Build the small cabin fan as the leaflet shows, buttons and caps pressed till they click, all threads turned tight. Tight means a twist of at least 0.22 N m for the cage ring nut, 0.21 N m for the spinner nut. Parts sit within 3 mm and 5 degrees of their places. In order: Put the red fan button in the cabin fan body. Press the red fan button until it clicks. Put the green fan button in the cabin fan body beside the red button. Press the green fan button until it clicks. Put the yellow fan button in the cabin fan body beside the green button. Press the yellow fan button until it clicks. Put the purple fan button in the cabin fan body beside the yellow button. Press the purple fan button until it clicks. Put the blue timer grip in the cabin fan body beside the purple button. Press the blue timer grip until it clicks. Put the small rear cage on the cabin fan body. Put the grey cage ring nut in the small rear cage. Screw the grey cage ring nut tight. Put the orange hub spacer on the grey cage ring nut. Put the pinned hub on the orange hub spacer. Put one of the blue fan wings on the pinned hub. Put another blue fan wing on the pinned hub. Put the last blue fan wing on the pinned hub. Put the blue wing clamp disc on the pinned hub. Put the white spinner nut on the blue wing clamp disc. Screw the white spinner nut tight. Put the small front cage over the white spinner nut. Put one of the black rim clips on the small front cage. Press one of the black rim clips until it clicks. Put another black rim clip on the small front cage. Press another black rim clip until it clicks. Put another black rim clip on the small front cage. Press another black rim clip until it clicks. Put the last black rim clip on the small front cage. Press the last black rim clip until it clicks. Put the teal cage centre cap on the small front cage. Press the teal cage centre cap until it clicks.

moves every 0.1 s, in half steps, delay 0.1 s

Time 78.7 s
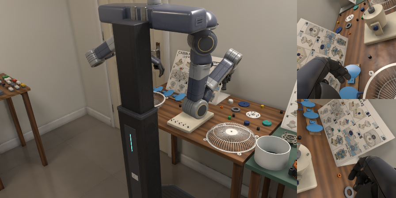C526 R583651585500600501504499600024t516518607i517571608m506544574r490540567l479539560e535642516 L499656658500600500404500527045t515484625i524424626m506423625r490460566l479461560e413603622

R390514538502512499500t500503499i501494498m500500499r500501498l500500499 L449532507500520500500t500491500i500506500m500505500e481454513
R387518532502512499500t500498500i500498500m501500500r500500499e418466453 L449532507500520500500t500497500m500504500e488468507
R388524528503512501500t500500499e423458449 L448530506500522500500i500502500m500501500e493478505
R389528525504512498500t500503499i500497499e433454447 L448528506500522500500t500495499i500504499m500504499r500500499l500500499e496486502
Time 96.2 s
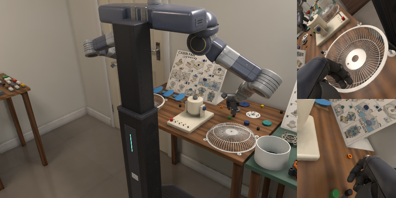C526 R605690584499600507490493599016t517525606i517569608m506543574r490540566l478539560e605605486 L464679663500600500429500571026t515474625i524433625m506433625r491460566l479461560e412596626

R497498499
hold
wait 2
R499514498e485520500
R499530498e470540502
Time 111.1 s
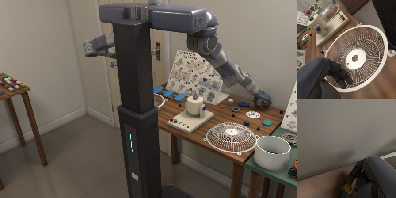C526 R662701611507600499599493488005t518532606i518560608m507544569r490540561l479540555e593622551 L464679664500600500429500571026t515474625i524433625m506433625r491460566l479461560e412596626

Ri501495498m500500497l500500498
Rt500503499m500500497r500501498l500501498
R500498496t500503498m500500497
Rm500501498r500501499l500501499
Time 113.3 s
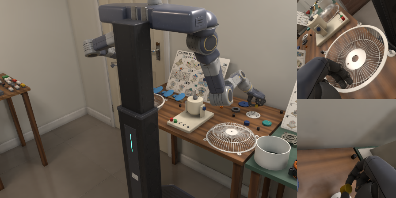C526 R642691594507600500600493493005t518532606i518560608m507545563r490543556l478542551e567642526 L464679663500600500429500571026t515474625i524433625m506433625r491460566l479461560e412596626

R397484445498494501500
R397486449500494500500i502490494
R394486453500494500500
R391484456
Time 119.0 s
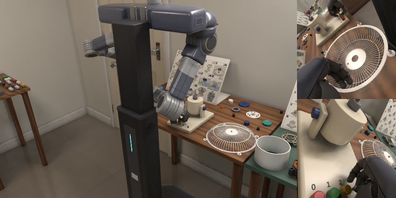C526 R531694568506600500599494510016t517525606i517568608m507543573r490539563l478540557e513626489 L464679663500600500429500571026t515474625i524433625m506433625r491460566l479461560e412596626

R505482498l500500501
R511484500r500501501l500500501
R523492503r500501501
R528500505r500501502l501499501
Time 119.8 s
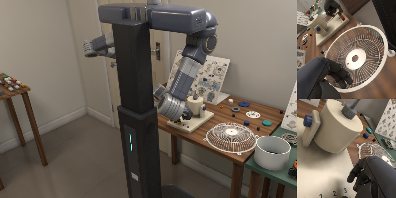C526 R536692569506600501599494510015t516525605i517568608m507543574r490540566l479539559e514626489 L464679663500600500429500571026t515474625i524433625m506433625r491460566l479461560e412596626

R502520499
R504522498
hold
R507520497t503497505
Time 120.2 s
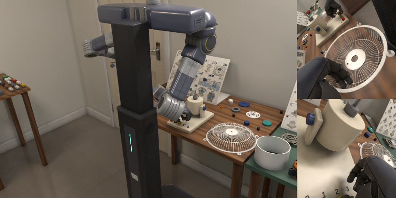C526 R535693569505600501599494511013t515528602i517568608m507543574r490540566l479539559e514626489 L463679663500600500429500571026t515474625i524433625m506433625r491460566l479461560e412596626

hold
Rt503496506
Rt503496507
Rt503495507 Lt500504501i500494502m500504498
Rt504495508 Lt499515502i497481503m499516486
Rt504494508 Lt500528501i496472501m499521469
Rt504494508 Lt500532498i492470497m500518459
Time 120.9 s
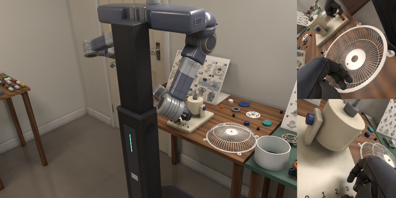C526 R535693569505600501599495511014t516527604i517568608m507543574r490540566l479539559e514626489 L463679663500600500429500571036t515483626i523420628m505444616r491460566l479461560e412596626

Rt504493508 Lt501523496i494480495m501507466
Rt505493508 Li496490497m501502484
Lm501501494
Lm500500497
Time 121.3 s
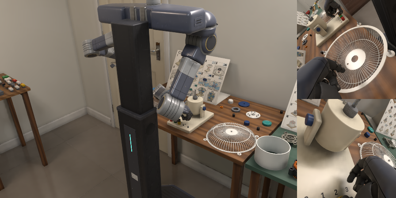C526 R535692569505600501599495510015t516526605i517568608m507543574r490540566l479539559e514626489 L463679663500600500429500571070t516511623i516394624m506457577r491460566l479461560e412596626

Rt505493507
Rt506493507
hold
hold
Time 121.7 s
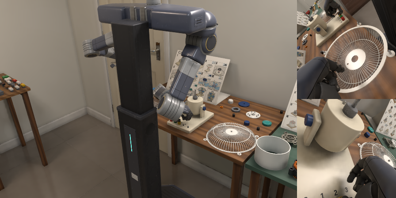C526 R536692569505600501599495510015t516525605i517568608m507543574r490540566l479539559e514626489 L463678663500600500429500571071t516512623i515394624m506456575r491460566l479461560e412596626

hold
hold
hold
Rt506494507
hold
hold
Rt507494506
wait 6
Rt507495506
hold
hold
hold
hold
Rt507495505
hold
hold
hold
Rt506495506
hold
hold
hold
hold
Rt505495506
hold
hold
hold
Rt505495506
hold
hold
Rt504495506
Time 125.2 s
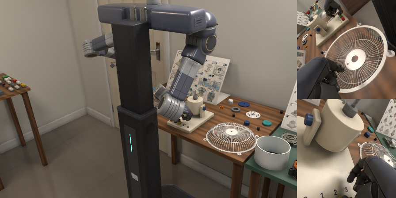C526 R536692569505600501599495511015t516526605i517568608m507543574r490540566l479539559e514626489 L463678663500600500429500571071t516512623i515394624m506456575r491460566l479461560e412596626

hold
hold
hold
hold
hold
hold
hold
hold
Rt504495506
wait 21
R501506497500498496500
R503488497500492496500
R509472496499478494500t502495504
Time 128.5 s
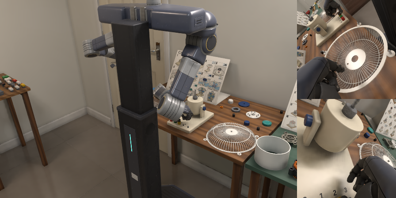C526 R536690569506600501599494515019t520522610i517568608m507543574r490540566l479539559e514626487 L464679663500600500429500571071t516512623i515394624m506456575r491460566l479461560e412596626

R517460495499464494500t499498501
R531460491502454495500t497503497
R547464488502450495500t498504496
R557468490502448495500
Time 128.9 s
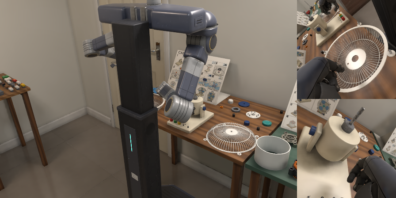C526 R543683567509600504589491544017t517524608i517568608m507543574r490540566l479539559e523622476 L463678663500600500429500571071t516512623i515394624m506456575r491460566l479461560e412596626

R560472493502448495500
R564472496504448494500
R566470497504446494500
R568468496505446496500
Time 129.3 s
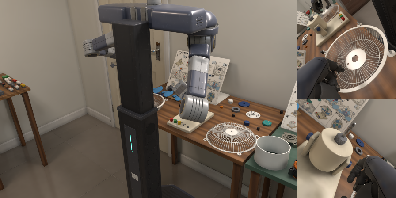C526 R558675567509599510560486579016t517525607i517568608m507543574r490540566l479539559e537616464 L463678663500600500429500571071t516512623i515394624m506456575r491460566l479461560e412596626

R571466497505448496500
R573464496505448496500e636454471
R571462497505450498500e646436479
R556468499504464498500e619438491
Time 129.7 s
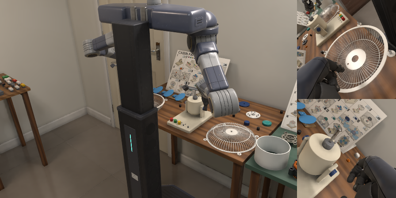C526 R571668567506598516529483594016t517525607i517568608m507543574r490540566l479539559e566605458 L464678663500600500429500571071t516512623i515394624m506456575r491460566l479461560e412596626

R537476499504476498500e579450500
R525482498502482499500e555458500
R523484497502484499500e530470500
R524486496502484499500e502486495
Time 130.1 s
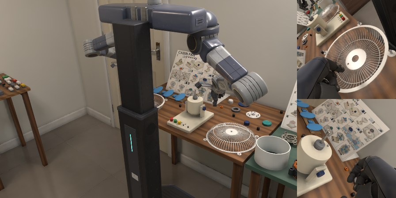C526 R578663567504598519513481597016t517525607i517568608m507543574r490540566l479539559e580595458 L464679663500600500429500571071t516512623i515394624m506456575r491460566l479461560e412596626

R526486495502484499500e483500492
R528480494502482499500e478506494
R526478495503480501500e483506496
R526476495503480501500e494504501
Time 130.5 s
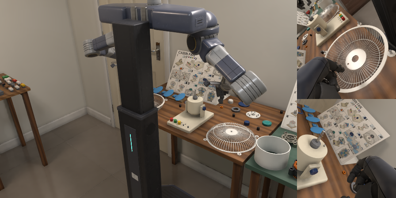C526 R585658567501598521498479598016t517525607i517568608m507543574r490540566l479539559e576595456 L464678663500600500429500570071t516512623i515394624m506456575r491460566l479461560e412596626

R526476495503480501500e503502503
R528476494503478501500e509504505
R543462490503470501500e511514510
R564440483503456501500e522532525
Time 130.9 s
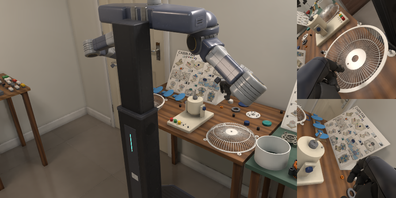C526 R594651565496598522478478595016t517525607i517568608m507543574r490540566l479539559e578597458 L464678663500600500429500571071t516512623i515394624m506456575r491460566l479461560e412596626

R575424476505450502500e532546538
R575418467505450502500e546546550
R568420461503456503500e551534552
R558428459503462503500e552520549
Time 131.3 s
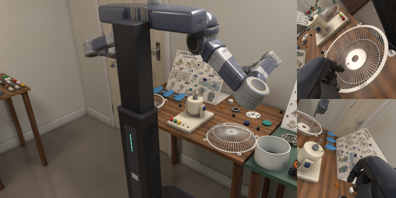C526 R608635559488597523450474583016t517525607i517568608m507543574r490540566l479539559e586606467 L464678663500600500429500571071t516512623i515394624m506456575r491460566l479461560e412596626

R545442458502470504500e545512543
R534454459501478502500e535502530
R524470465500484500500e525488513
R518488472498488501500e518486505
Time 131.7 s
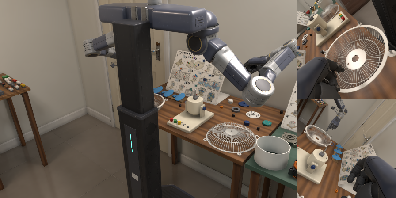C526 R617624551482596522435472571016t517525607i517568608m507543574r490540566l479539559e593606473 L464678663500600500429500571071t516512623i515394624m506456575r491460566l479461560e412596626

R509498481
R503500492498498501500
R499500498
R497500499500500500500
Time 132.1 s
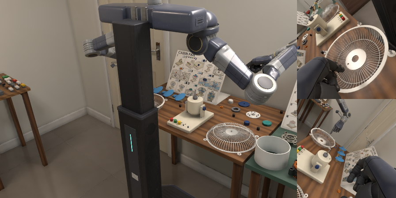C526 R618624549481596521434472570016t517525607i517568608m507543574r490540566l479539559e595605474 L464678663500600500429500571071t516512623i515394624m506456575r491460566l479461560e412596626

hold
hold
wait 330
L500498500500498500500t500498501i500501500
L508490509500494500500t499486502i499509502
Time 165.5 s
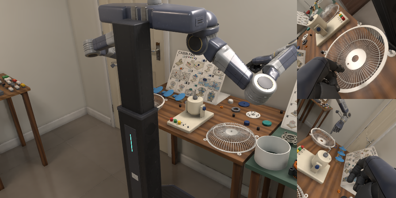C526 R618624549481596521434472570016t517525607i517568608m507543574r490540566l479539559e594605474 L464678663500600500429500570071t516512623i516395624m506456575r491460566l479461560e412596626

L520482520501486497500t500484499i500512501
L536492537503476497500t500487498i500515496
L553506555503466497500t500492493i500512492e521518523
L566514569502458495500t500490487i500513483e532524532
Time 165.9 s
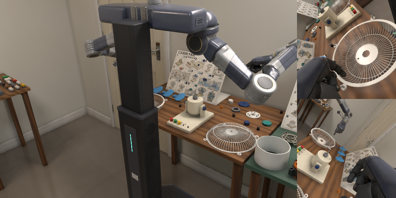C526 R618624549481596521434472570016t517525607i517568608m507543574r490540566l479539559e595605474 L472677672502600501418501557044t515494622i515413621m506456575r491460566l479461560e415598630

L571518578504454494500t501490485i501511486e535528530
L576520578507452495500t501489489i501510492e537528530
L577520580507452495500t501488495i501509498e542526530
L575516581507450497500t500495498i501504499m500500499r500500499l500500499e544524531
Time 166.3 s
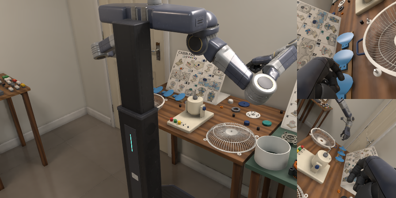C526 R618624549481596521434472570016t517525607i517568608m507543574r490540566l479539559e594605474 L488682690504600505403503525023t516480607i516427608m506456575r491460566l479461560e423604637

L577516580507450497500i500503500m501500500r499500500e545518533
L577514582509452496500t500500499i500502500e547512538
L577512582508452499500t500499500e553506540
L577508582508450499500t501497500m499500500e559500544
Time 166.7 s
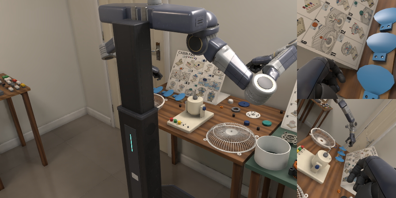C526 R618624549481596521434472570016t517525607i517568608m507543574r490540566l479539559e594605474 L505685708502599510401504488019t516477606i517431608m507456574r490460566l478461559e434607646

L576506578508452499500t501494499i501507498m499500498r500500499l500500499e565492548
L569504572508458499500t500498500i500501500m499500500r501500500l501500500e568486546
L561504565509462500500t500497499i500504499m500500499r500500499
L552506554509466500500t500501501i500497501m500500501r500500501l500500501
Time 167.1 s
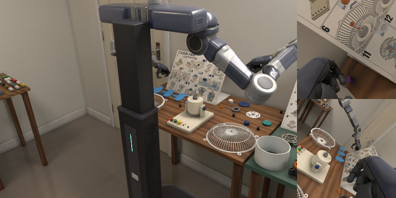C526 R618624549481596521434472570016t517525607i517568608m507543574r490540566l479539559e594605473 L520687725498599515410505457013t517474606i517434607m506457573r490460566l479461559e449604656

L544508544506472499500
L529514531504480500500
L517516519504486500500
L506510508503492501500
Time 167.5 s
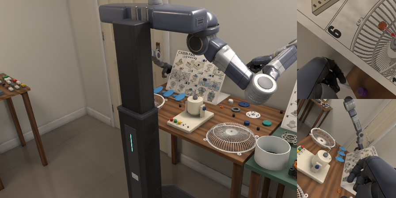C526 R618624549481596521434472570016t517525607i517568608m507543574r490540566l479539559e594605473 L527690732496598517418507443015t517474607i518432608m506457574r490460567l478461560e460604660

hold
hold
hold
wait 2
L497500497
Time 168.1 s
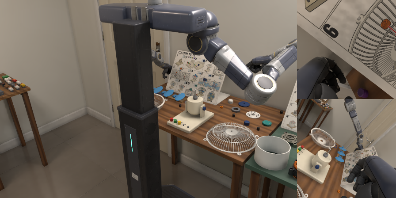C526 R618624549481596521434472570016t517525607i517568608m507543574r490540566l479539559e594605473 L527690733495598518419507442015t517474607i518432608m506457574r490460567l478461560e461603660

hold
hold
hold
hold
Le500516491
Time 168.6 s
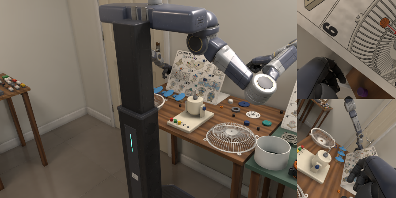C526 R618624549481596521434472570016t517525607i517568608m507543574r490540566l479539559e594605473 L527690733495598518419507442015t517474607i518432608m506457574r490460567l478461560e461604660

Le498530481
Le501536478
L499498498e504534479
L499498498e507534477
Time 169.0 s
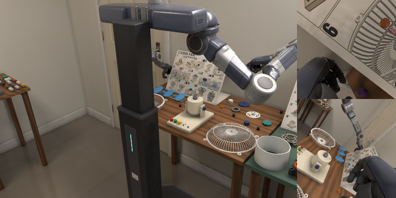C526 R618624549481596521434472570016t517525607i517568608m507543574r490540566l479539559e594605473 L527690733495598518419506442015t517474607i518432608m506457574r490460567l478461560e461611656

Le510532478
Le512530477
Le514530478
Le518528477
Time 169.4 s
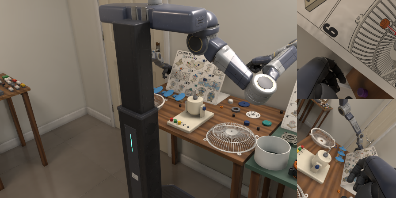C526 R618624549481596521434472570016t517525607i517568608m507543574r490540566l479539559e594605473 L527690733495598518419507442015t517474607i518432608m506457574r490460567l478461560e463618651

Le521526478
Le522524480
Le524522481
Le526520480
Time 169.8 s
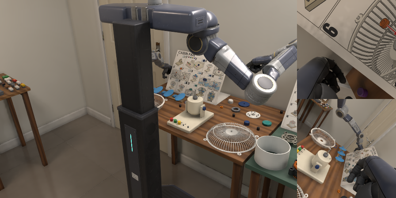C526 R618624549481596521434472570016t517525607i517568608m507543574r490540566l479539559e594605473 L527690733495598518419507442015t517474607i518432608m506457574r490460567l478461560e467623646

Le527518482
Le528516483
Le528512485
L497498499
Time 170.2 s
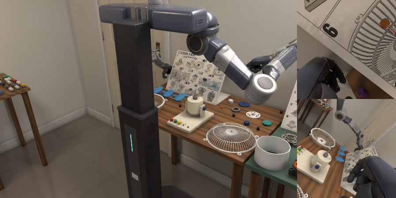C526 R618624549481596521434472570016t517525607i517568608m507543574r490540566l479539559e594605473 L527690733495598518419507442015t517474607i518432608m506457574r490460567l478461560e473627642

hold
hold
hold
L501512497
L504528494
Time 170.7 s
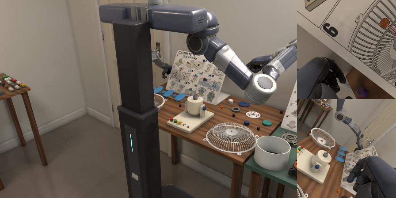C526 R618624549481596521434472570016t517525607i517568608m507543574r490540566l479539559e594605473 L527691733495598518419507442015t517474607i518432608m506457574r490460567l478461560e474627642

L504536494502500499500
L502534495
L500528496
L499522498t500496500i500504500
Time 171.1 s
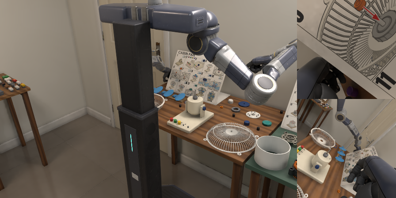C526 R618624549481596521434472570016t517525607i517568608m507543574r490540566l479539559e594605473 L528699732495598518419507442015t517474607i518432608m506457574r490460567l478461560e476627642

L497514499t500495500i500505500
L497506499i500505500
L500502500i500505500
Lt500499500i500505500
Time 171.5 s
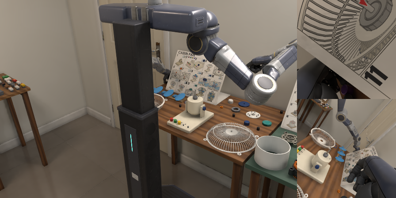C526 R618624549481596521434472570016t517525607i517568608m507543574r490540566l479539559e594605473 L528701732495598519419507442007t517469607i518437608m506457574r490460567l478461560e478626643

Lt501498500i501505500
Lt500501500i500501500
Lt501498498i501503498m500500499r500500499l501500499
Lt500494497i501506496m500500497r500500497l501500497
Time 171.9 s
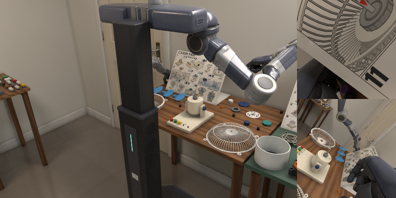C526 R618624549481596521434472570016t517525607i517568608m507543574r490540566l479539559e594605473 L528701732495598519419507442006t518469606i518440608m506457573r490460566l479461559e478626643

Lt501491496i502508495
Lt500493497m500500497r500500497l501500497
R497498499 L497496497t500491496i501509496m500500497r500500497l501500498
R497488499e503488501 L497488499m500500497r500500497l501500498e504490498
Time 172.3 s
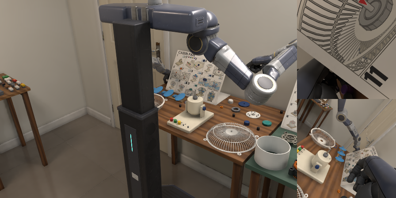C526 R618624549481596521434472570016t517525607i517568608m507543574r490540566l479539559e594605473 L528701732495598519419507442004t518468606i519440607m506457570r490460562l479461556e478627643

R497472499e503472501 L499472498t501492496m500500497r500500497l500500498e505472502
R499460498e503460503 L499458498m500500497r500500497l500500498e503460501
R499456498e503458503 L497454499e500458500
R497460499e503460501 L497460499m500500497r500499497l500499498e503458501
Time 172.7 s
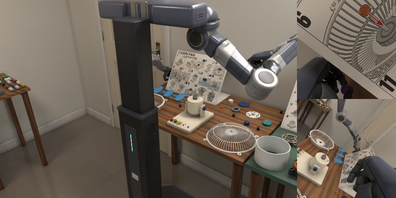C526 R618616549481596521434472570016t517525607i517568608m507543574r490540566l479539559e595598473 L528693732495598518419507442004t518467606i518440608m506457566r490460559l479461554e478620643

R497472499e501470502 L499472498e504464505
Re501486502 L499488498e503480503
Li502510495m500499499r500499499l500499499
hold
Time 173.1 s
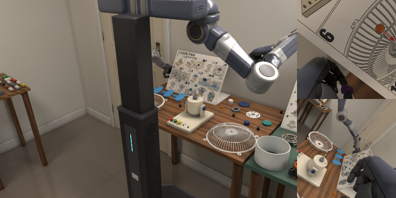C526 R618613549481596521434472570016t517525607i517568608m507543574r490540566l479539559e594594473 L528690732495598519419507442004t518467606i518440608m506456564r490459557l479459552e478615643

R497498499
Lm500499499r499499499l500499499
hold
Le514502496
Le522506490
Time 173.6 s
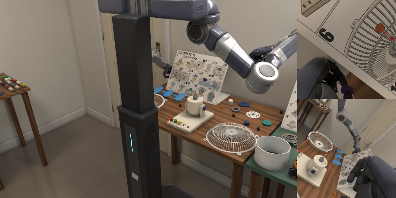C526 R618613549481596521434472570016t517525607i517568608m507543574r490540566l479539559e594594473 L528690732496598519419507442005t518467606i518440608m506455563r490458556l478458551e479616642

L499498498e525504491
Le525502491
Le525502493
Le525500493
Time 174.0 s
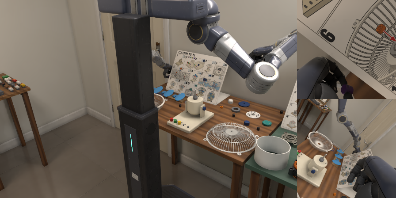C526 R618613549481596521434472570016t517525607i517568608m507543574r490540566l479539559e594594473 L528690732496598519419507442005t518467606i518440608m506455563r490458556l478458551e484617640

Le526498495
Le526498495
Le527496497
Lt499493497r500499500e525494498
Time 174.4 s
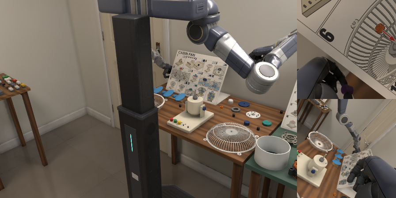C526 R618613549481596521434472570016t517525607i517568608m507543574r490540566l479539559e594594473 L528690732496598518419507442005t518467606i518440608m506455563r490458556l478458551e490617639

Le526492499
Le526492499
Le524490500
Le525490502
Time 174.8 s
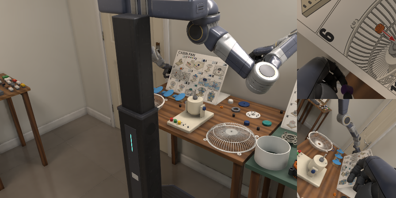C526 R618613549481596521434472570016t517525607i517568608m507543574r490540566l479539559e594594473 L528690732496598518419507442005t518467606i518440608m506455563r490457556l478458551e495615638

Le525488502
Le524486505
Le522484506
Le522484506
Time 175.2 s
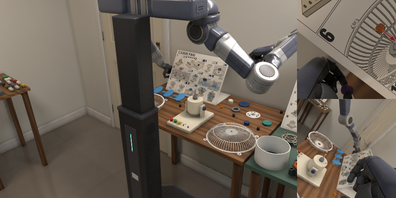C526 R618613549481596521434472570016t517525607i517568608m507543574r490540566l479539559e594594473 L528690732496598519419507442005t518467606i518440608m506455563r490457556l478458551e500613639

L495490498500498500500
L490470498e519500489
L478456486500496500500e523512468
L461454460500494500500
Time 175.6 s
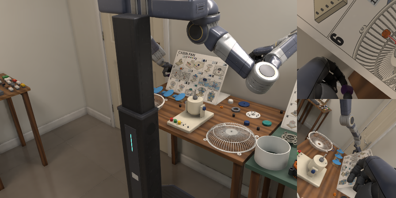C526 R618613549481596521434472570016t517525607i517568608m507543574r490540566l479539559e594594473 L526685731495598519420507440005t517467606i518440608m506455563r490457556l478458551e505613635

L450460432498492501500
L449470409498490501500
L452480392499490498500
L458488385499490498500e441552375
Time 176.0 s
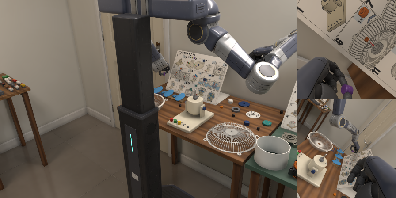C526 R618613549481596521434472570016t517525607i517568608m507543574r490540566l479539559e594594473 L515677709494598518425508434005t517467606i518440608m506455562r490457556l478458551e502625612

L468494392498490501500
L479500407498490501500
L483502418499492498500
L487502421499492498500e313498462
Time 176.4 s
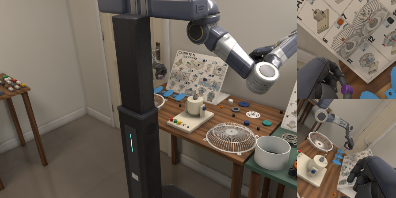C526 R618613549481596521434472570016t517525607i517568608m507543574r490540566l479539559e594594473 L511677691492598518429507430005t517467606i518440608m506455562r490457556l478458551e476632591

L493502414500492500500e323476480
L495506404499490498500e364466479
L498510392497490497500e400462467
L502510381497490499500
